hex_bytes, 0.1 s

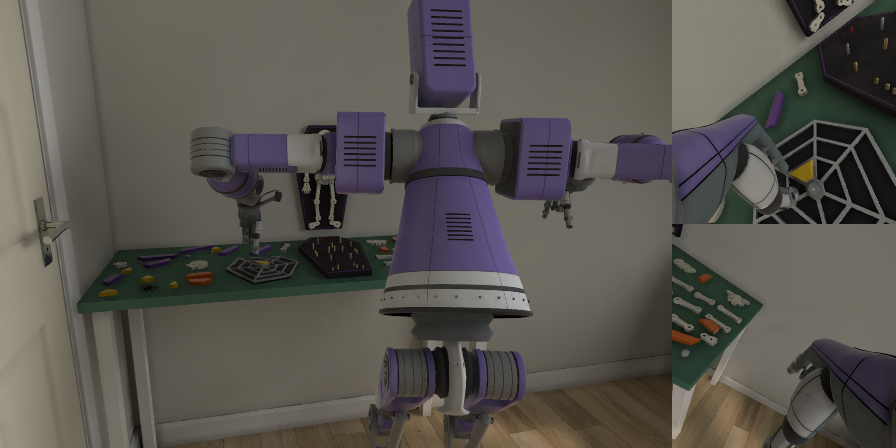R 656 308 1280, 0 100 0, -14 0 99, 72, tips 15 -12 123, 15 106 124, 6 44 74, -10 40 66. L -237 414 1279, 5 98 -21, 20 -22 -95, 11, tips 15 -28 124, 15 -65 125, 7 -43 74, -10 -41 66. Base. Camera 469, 0 25 97, 100 -1 0

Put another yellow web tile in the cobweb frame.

80080080080080080040C8008008008008008008008008008008008007B18128007FB7E87F9E0780280C8008027EF801800800800800800800800800800
